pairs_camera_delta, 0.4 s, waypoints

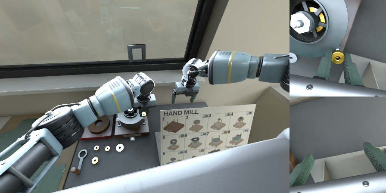R 215 24 645, 1 71 70, 100 -8 6, 98. L -5 94 612, 1 70 71, 99 -11 10, 23. Base. Head -12 45. Camera 1436, 0 -71 -71

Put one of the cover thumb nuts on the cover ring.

R: position x=+0 y=+0 z=+0 rotation rx=+0.1 ry=+0.0 rz=-0.1 | L: position x=+0 y=+7 z=+7 grip=-10 | base forward=+0 left=+0 turn_left=+0.0 | head pan=+0.1 tilt=+0.0
